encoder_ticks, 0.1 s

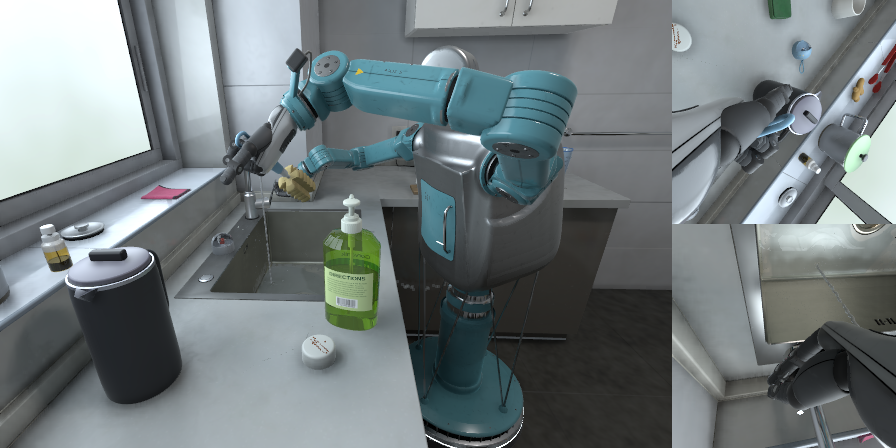R joints 57 60 -45 120 22 -88 -68, 577 -418 332, 63 -77 -12, 33 41 -85, 0, tips 15 41 124, 22 51 126, 4 47 124. L joints 143 45 -112 92 74 -60 -147, 703 272 598, 98 -19 1, -7 -32 95, 0, tips 65 -96 79, 23 -44 60, 5 -43 55. Torso joints 200. Base. Camera 624 829 695, -19 -90 -39, -98 21 -1
2699,2735,1534,3414,2303,1052,1276,0,15,41,124,22,51,126,4,47,124,3673,2557,778,3096,2889,1365,375,0,65,-96,79,23,-44,60,5,-43,55,200,0,0,2048

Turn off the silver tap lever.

2727,2702,1530,3371,2299,1054,1251,0,16,44,123,21,48,125,4,49,125,3671,2556,779,3093,2893,1365,373,0,64,-96,79,24,-47,55,6,-48,51,200,0,0,2048
